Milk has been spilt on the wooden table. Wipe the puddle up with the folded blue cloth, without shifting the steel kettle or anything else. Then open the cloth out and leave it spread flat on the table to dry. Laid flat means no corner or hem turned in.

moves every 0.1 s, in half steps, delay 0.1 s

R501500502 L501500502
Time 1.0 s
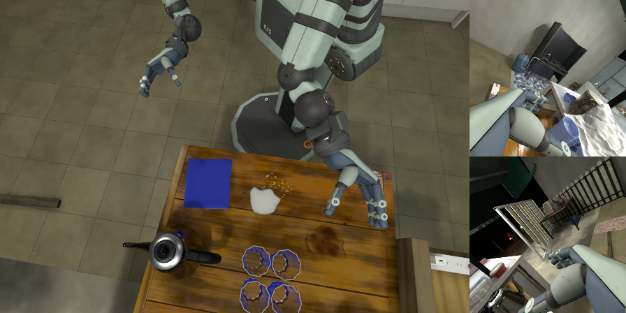C569 R449642353515510402402515486081t513490603i518589604m503590605r489590602e457577431 L550610263478512403405475518081t513510603i518411604m503411605r489410602e546555360

L464508487496518493500
L407524462493546481500
L371536449492562475500
L364542448493568472500
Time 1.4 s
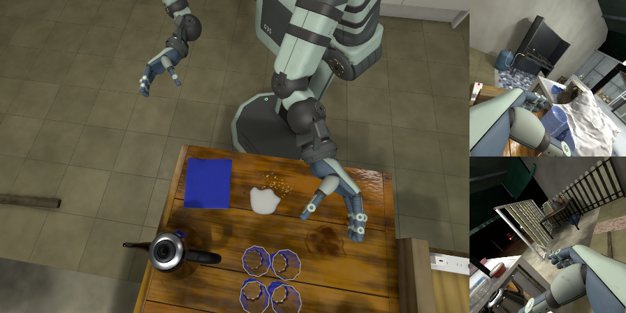C569 R449642353515510402402515486081t513490603i518589604m503590605r489590602e457577431 L532614257454512412412487545081t513510603i518411604m503410605r489410602e540559353

R503498501 L374544459493570472500
L383546468490570471500
L405542481490564476500
L426538491492556480500
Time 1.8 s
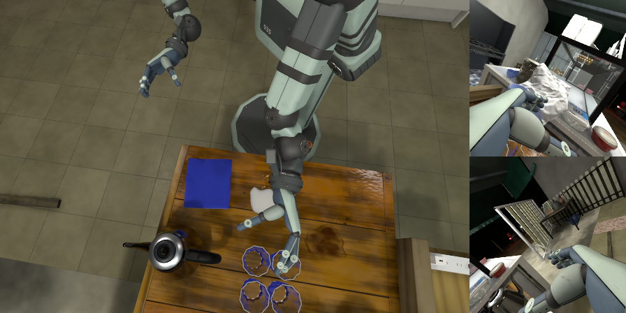C569 R449641353515510402402515486081t513490603i518589604m503590605r489590602e457576431 L505625250420521443443506582081t513510603i518411604m503410605r489410602e541563338

L436534499494552479500e533512442
L447534507494550479500e533516441
L459532516493548481500e527524439
L464534523493548481500e524532436
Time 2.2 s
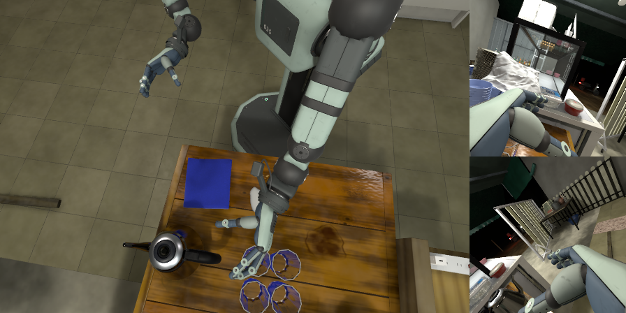C569 R449641353515510402402515486081t513490603i518589604m503590605r489590602e457576431 L493633252409531473478517596081t513510603i518411604m503410605r489410602e547566325

L465540533494548483500e508540442
L465550545494548483500e491548451
L464558552493546481500e481550458
L462562558493548481500
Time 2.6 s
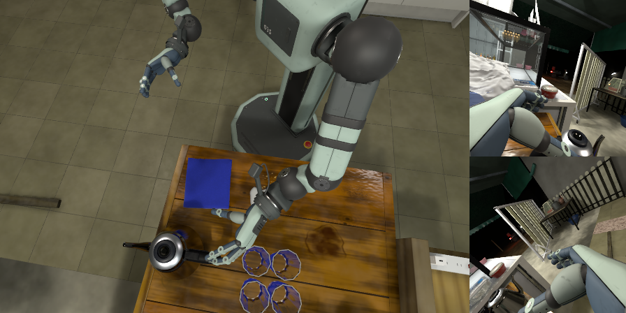C569 R449642353515510402402515486081t513490603i518589604m503590605r489590602e457576431 L485644261410543503513522597081t513510603i518411604m503410605r489410602e546575315

L464566561494548483500
L468568566494546483500
L471572571494544483500
L474574576494544483500
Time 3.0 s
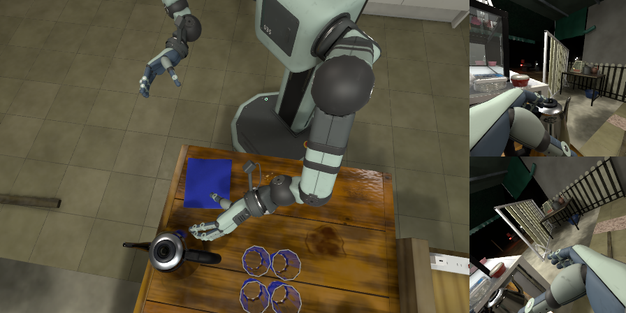C569 R449641353515510402402515486081t513490603i518589604m503590605r489590602e457576431 L478660276422555529548523585081t513510603i518411604m503410605r489410602e540586309

L480578584494546480500
L484578591494546480500e473544491
L490580599494546483500e472544494
L499580599494542483500
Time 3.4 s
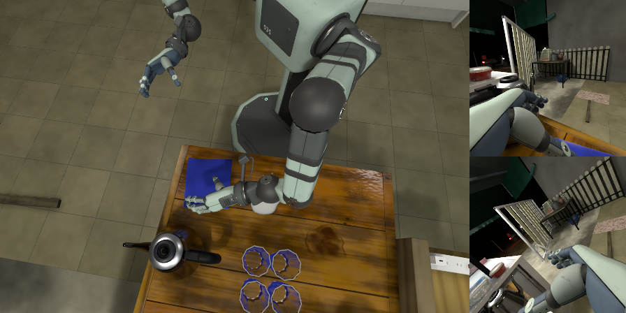C569 R449641353515510402402515486081t513490603i518589604m503590605r489590602e457576431 L475678296444566550576518562081t513510603i518411604m503410605r489410602e534595308

L502552566496528488500
L503518528
hold
hold
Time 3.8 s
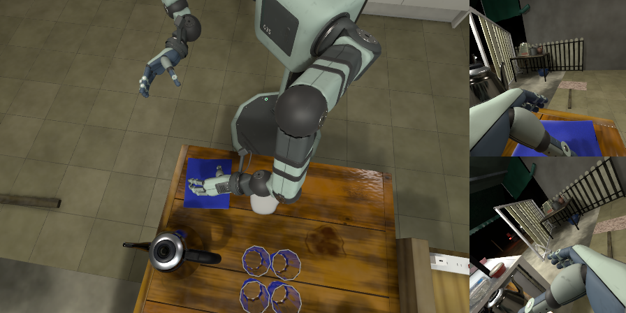C569 R449641353515510402402515486081t513490603i518589604m503590605r489590602e457576431 L476685304454570555584515552081t513510603i518411604m503410605r489410602e530599308

hold
hold
hold
hold
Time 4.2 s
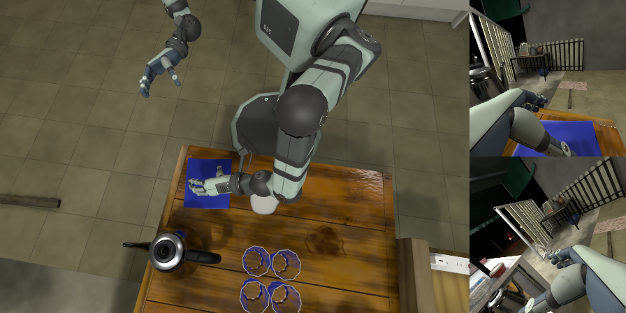C569 R449641353515510402402515486081t513490603i518589604m503590605r489590602e457576431 L476684304454570555584515552081t513510603i518411604m503410605r489410602e530599308

hold
L498528505
L495558507
L496566506
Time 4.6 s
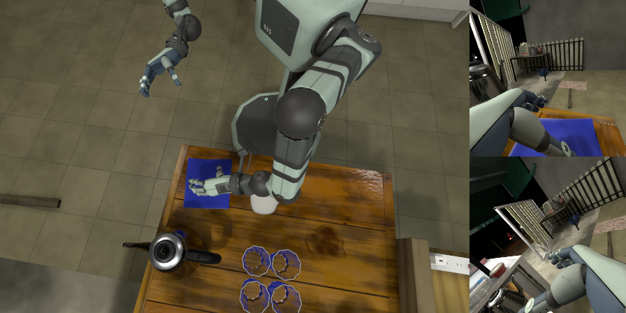C569 R449641353515510402402515486081t513490603i518589604m503590605r489590602e457576431 L475691305454570555584515552081t513510603i518411604m503410605r489410602e529604307

L499556503
L500542504
L500530504
L501520502
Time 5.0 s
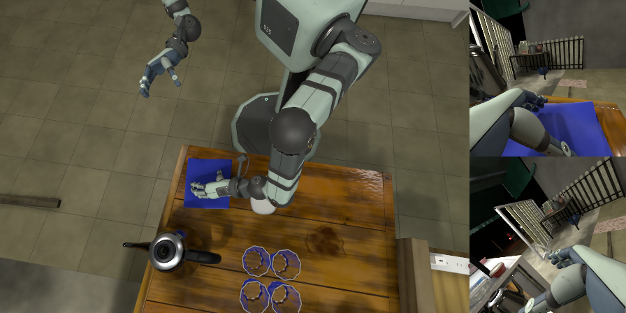C569 R449641353515510402402515486081t513490603i518589604m503590605r489590602e457576431 L474701305454570555584515552081t513510603i518411604m503410605r489410602e528614305

L503514501
L501508502
hold
Lt498500500
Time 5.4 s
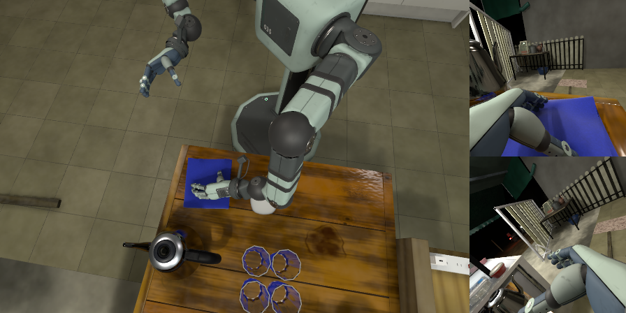C569 R449641353515510402402515486081t513490603i518589604m503590605r489590602e457576431 L474702305453570555584516552081t514511603i518411604m503410605r491410602e528615305

L502504504r498500500
L508504503t497500500
L538504496500494500500e523500484
L571502489500490500500e549494468
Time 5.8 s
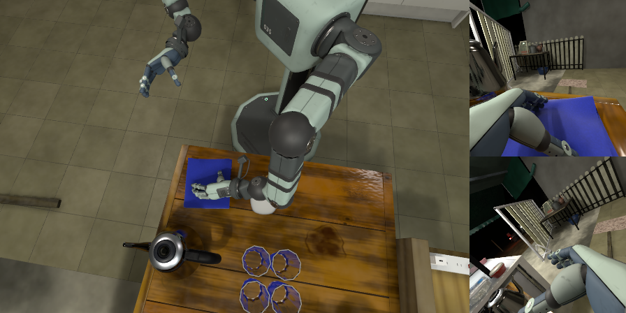C569 R449642353515510402402515486081t513490603i518589604m503590605r489590602e457576431 L477702305453570554583516553081t515509604i518411604m503410605r491409602e530615303

L587502485499488498500t496501499r497501501e571494459
L589502486502488499500t495502499r497502501e584496457
L587502489502488499500e580500464
L583502491500486500500t495502499r498503501e581500470
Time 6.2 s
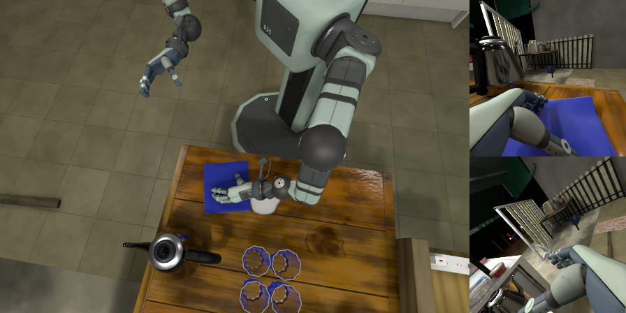C569 R449641353515510402402515486081t513490603i518589604m503590605r489590602e457576431 L495702301448569550578515561081t514509604i518411604m503410605r489408602e546614295

L581502497499486498500e590500474
L584502502499488498500t496502499e597502479
L583502505502488499500r498503501e583506487
L581502504502488499500r499503501e580508493
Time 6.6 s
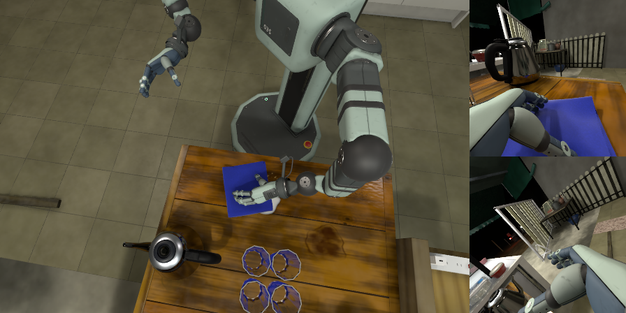C569 R449641353515510402402515486081t513490603i518589604m503590605r489590602e457576431 L512702300443570544571515568081t513510603i518411604m503410605r489409602e565614290

L573502498500488500500t496503499e580508498
L566502493500488500500r499503501e565504500
L558502482501488497500e556502505
L550504470499488498500e557498507
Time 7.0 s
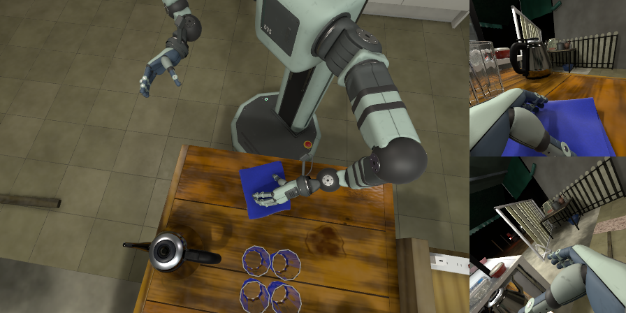C569 R449641353515510402402515486081t513490603i518589604m503590605r489590602e457576431 L525702298439570539565515574081t512512603i518411604m503410605r490411603e580614290

L538504460500488500500
L523502457502488499500t496500500
L495502455499488498500r498501500
L469502462499488498500t496498500
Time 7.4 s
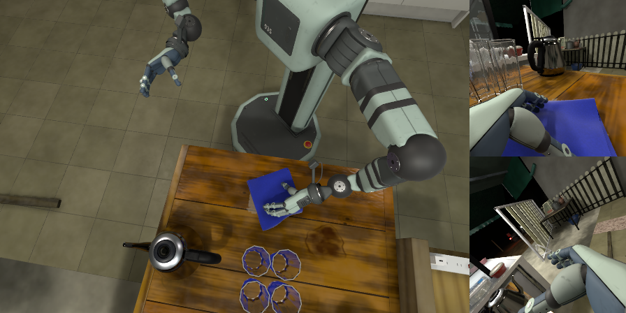C569 R449641353515510402402515486081t513490603i518589604m503590605r489590602e456576431 L529702289436569533558515580081t512514602i518411604m503410605r490412603e585613291

L457502482500490500500t497497501r497499499
L454504506500490500500t498496501r497498499
L459504530499488498500t498495502r498498499
L472502546499488498500r499498500
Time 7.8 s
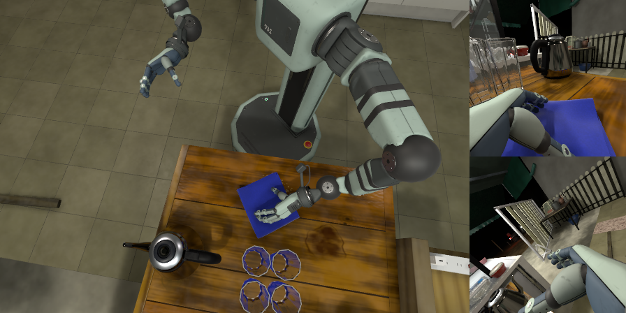C569 R449641353515510402402515486081t513490603i518589604m503590605r489590602e457576431 L520702288434570528551516584081t512512603i518411604m503410605r488410601e582614291

L499502555502490499500t498496501
L525502550500490500500
L543504532500490500500r500503501
L549502509500490500500t498503499
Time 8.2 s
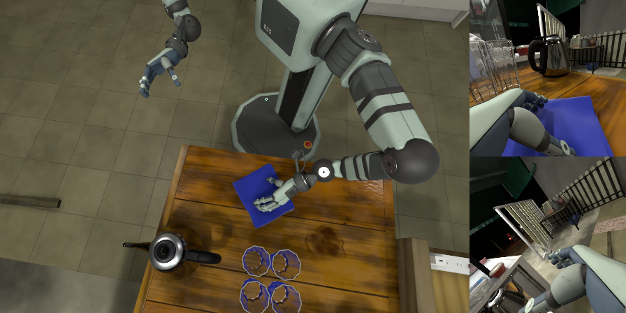C569 R449641353515510402402515486081t513490603i518589604m503590605r489590602e456576431 L523702296432570523545515588081t513506605i518411604m503410605r489408601e587618291

L547502483500490500500t497504499r500504501
L535502462500488500500t497505498r499503501
L508502453500488500500
L482502455499490498500
